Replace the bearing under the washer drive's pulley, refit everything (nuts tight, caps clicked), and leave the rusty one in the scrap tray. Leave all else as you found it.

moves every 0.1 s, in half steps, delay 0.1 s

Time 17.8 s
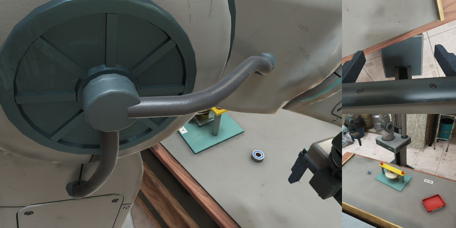C545 R570612304499600500534500406110e497513279

hold
B500500502
B500500506
B499500513
B499500521
B499500528
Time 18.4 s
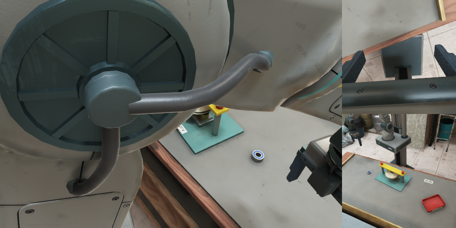C545 R569612306499600500536500407110e496513279

B499500534
R501500502 B499500539
B498500545
B498500550
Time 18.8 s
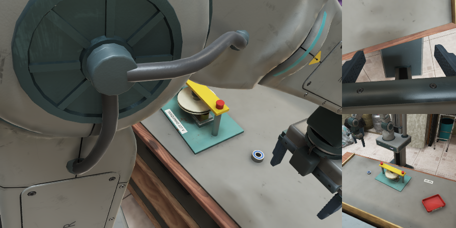C545 R564612317499600500544500410110e494513283

R498500501 B498500555
B498500560
B497500565
B497500570
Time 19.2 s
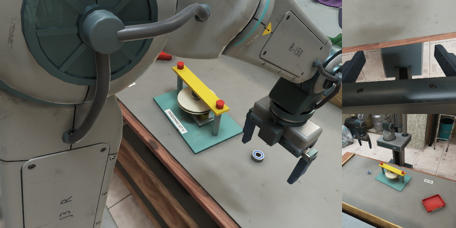C545 R554612333499600500558500419110e490513288

B497500574
B497500577
B497500579
B497500582
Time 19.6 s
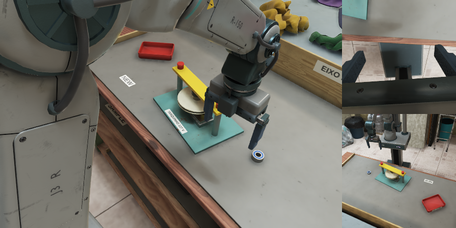C545 R536612352500600499574500433110e483513294

B497500585
B497500587
B497500587
B497500587
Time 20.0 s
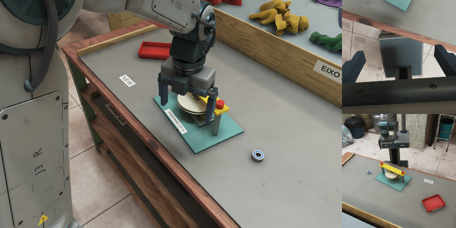C545 R511612368500600499588500453110e474513300

B496500587
B496500587
B497500586
B497500585
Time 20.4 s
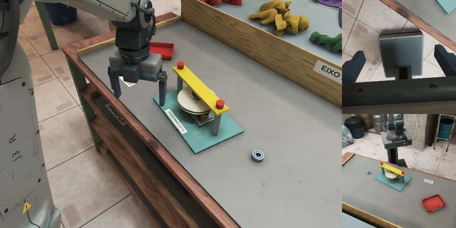C545 R478612379500600499598500481110e461513303

B497500582
B497500579
B497500576
R500500500 B497500573
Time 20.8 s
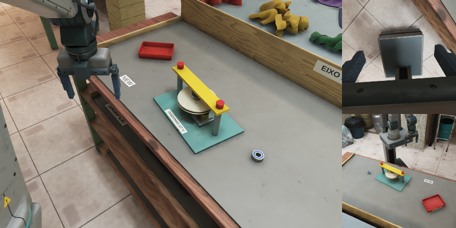C545 R453612380500600499600500502110e454513303

B497500569
B497500564
B497500559
B498500554
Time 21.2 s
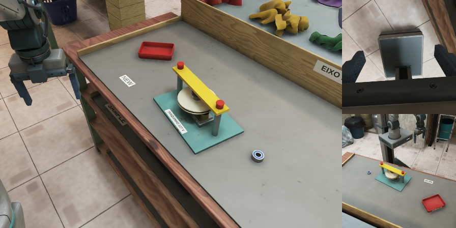C545 R425612376500600499597500524110e443513300

B498500548
B498500542
R502500501 B498500536
B499500531
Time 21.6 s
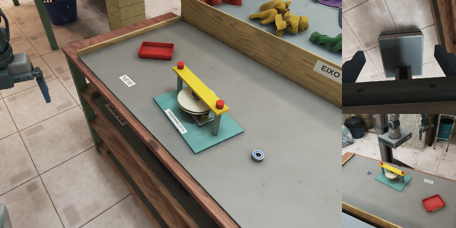C545 R410612370500600499593500538110e438513298

B499500525
B499500518
R502500499 B500500511
B500500505
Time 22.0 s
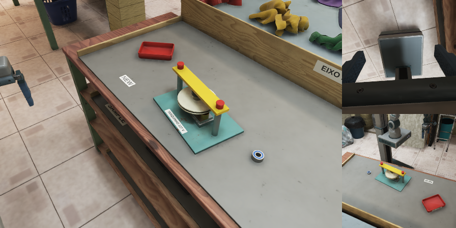C545 R403612367500600499590500544110e436513297

B504500506
B511500516
B521500530
R496500501 B530501544
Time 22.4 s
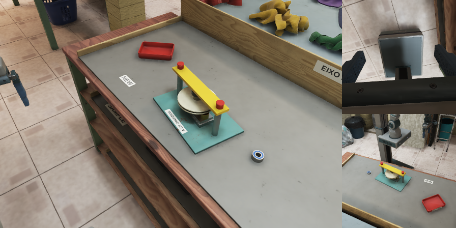C545 R398612367500600500588500547110e432513300

R496500501 B538502554
B543502563
B548503568
B551503574
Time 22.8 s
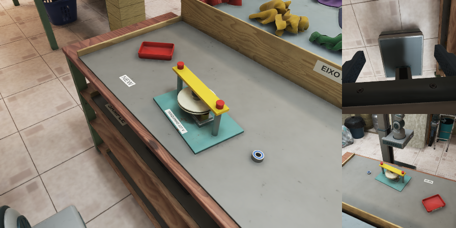C545 R375612370500600499581500559110e421513308

R498500499 B553504577
B552504576
B550504573
B547503567
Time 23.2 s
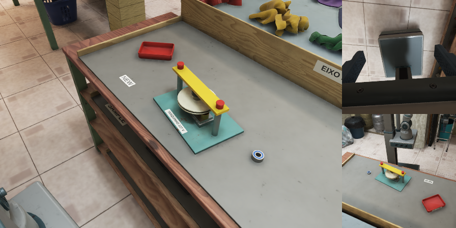C545 R335612368501600500563500578110e392513319

B543503560
R502500501 B536502551
B528501540
B520501528
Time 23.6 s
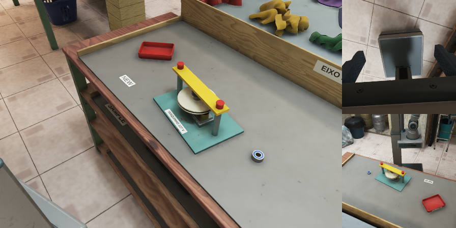C545 R310612361501600500549500587110e378513322

B511501516
R502500501 B504501505
B501500496
B501500490
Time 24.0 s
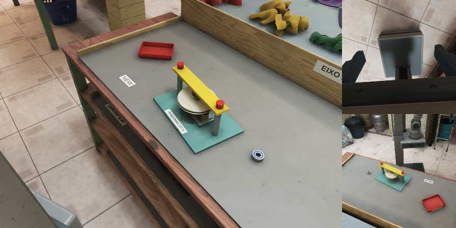C545 R303612359501600500545500589110e372513323

R498500501 B503500483
B505500477
B507500471
B508500466
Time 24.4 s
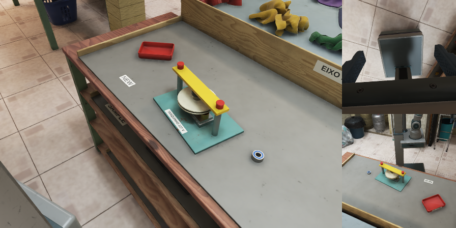C545 R304612364501600500549500587110e372513325

R501500502 B509500460
B509500455
B510500449
B512500444
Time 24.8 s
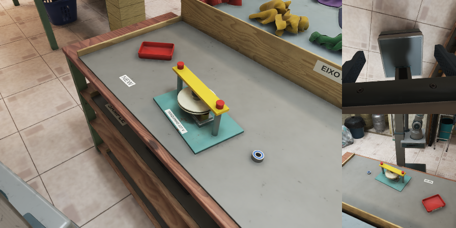C545 R309612377501600500558500581110e371513331

B513500439
B514500435
B515499430
B515499426
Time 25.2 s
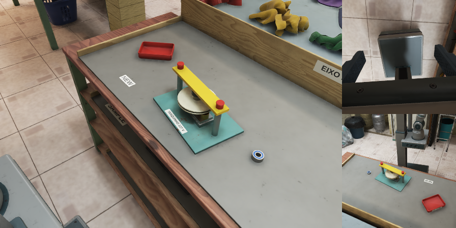C545 R318612396501600500571500570110e372513340

R501500502 B516499422
B517499420
B518499417
B518499414
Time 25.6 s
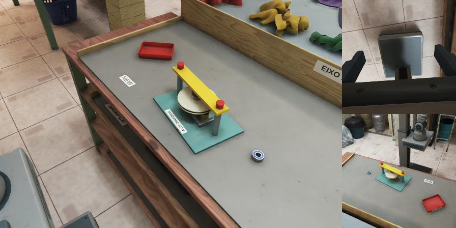C545 R338612419500600499586500551110e377513353

B518499412
R502500499 B518498410
B519498409
B519498410
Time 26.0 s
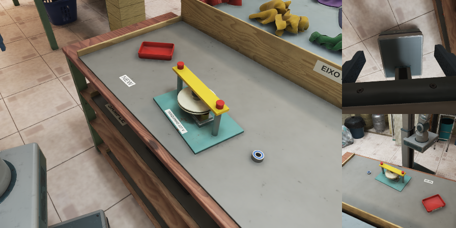C545 R359612436500600499595500531110e382513361

B519498411
B519498410
B519498411
B519498412
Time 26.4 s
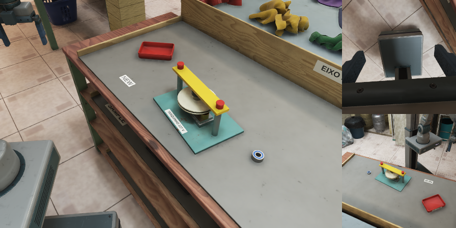C545 R393612449500600499600500501110e394513373

B519498414
B518498416
B517498419
B516498422
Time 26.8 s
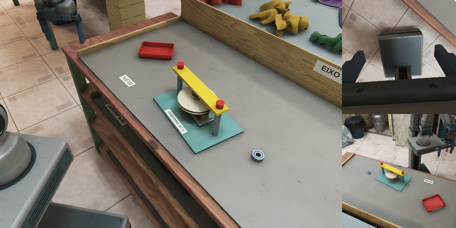C545 R420612453500600499598500479110e403513377

B516498426
B516498429
B515498433
B514499438
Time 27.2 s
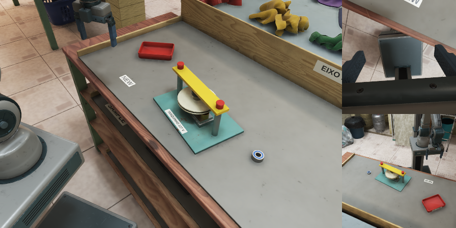C545 R448612450500600499591500458110e414513381

B513499443
R498500501 B512499446
B510499449
B509499455
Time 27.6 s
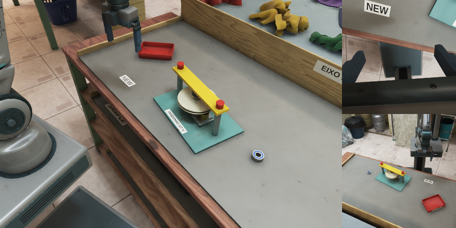C545 R469612444500600499582500442110e423513382

B508499461
B507499466
B506499471
R498498501 B505499477
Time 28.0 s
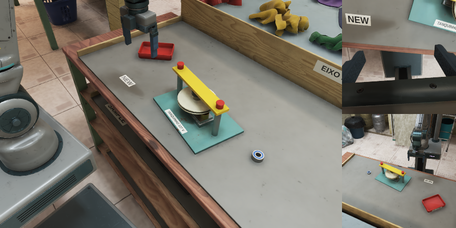C545 R483612437499600499573500432110e430513381

B504499483
B503499489
hold
R500500500
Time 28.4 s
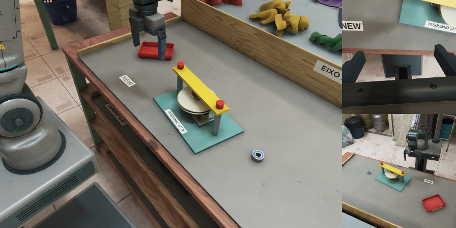C545 R488612435499600499570500429110e432513381

hold
hold
hold
R500498500500524500460 B500500500
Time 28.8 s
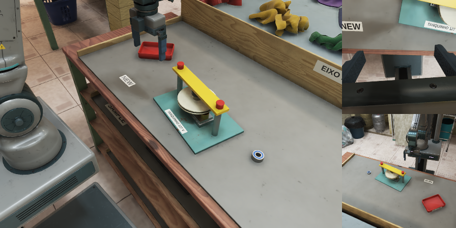C545 R488612435500600499570500429110e432513381

R502496499502552499460
R502492499502574499460
R501492498500588500473
R499492498500596500500
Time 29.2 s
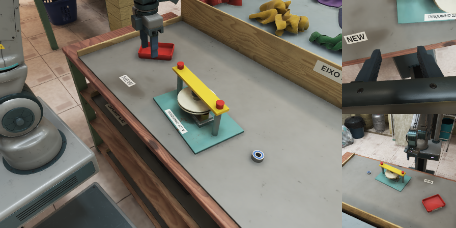C545 R488611434500600500543500410055e431512381

R501492498500598500500
R501492498501598502500
R501492498501598502500
R501492498500596500500
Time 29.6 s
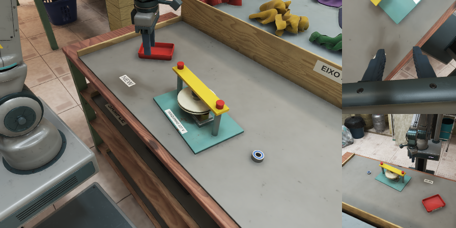C545 R488609434500600500464500407043e430512381

R501492498500592500500
R501494498500576500500
R502496499500556500500
R500498500500530500500
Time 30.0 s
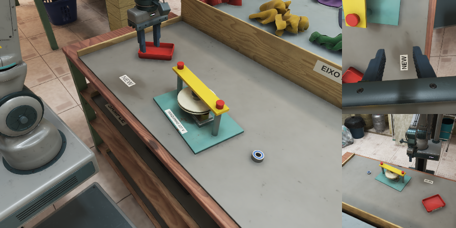C545 R489608434500600500420500440043e429512381

R500498500500510500500
hold
hold
R520506505500500500490
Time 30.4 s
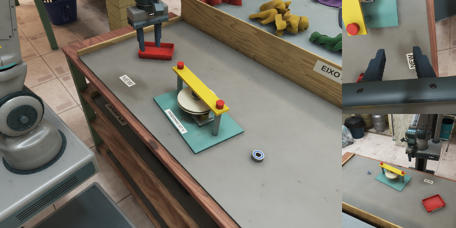C545 R489607434500600500412500452043e429512381

R545512512
R575520520
R588524522
R582526522
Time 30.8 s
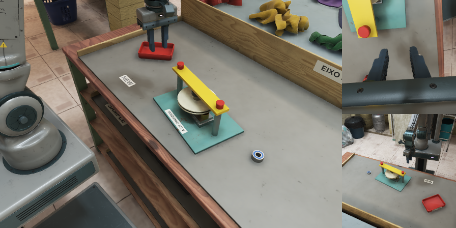C545 R500610437500600500412499452033e438516389

R566526518
R541530511
R522534504
R509522502
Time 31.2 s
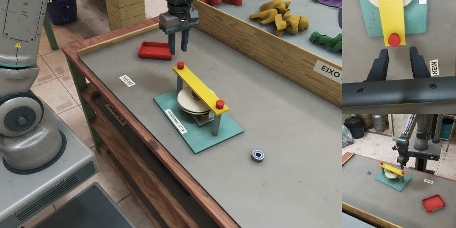C545 R512616440499600500412499452033e446521395

hold
R498500501
hold
R500500500
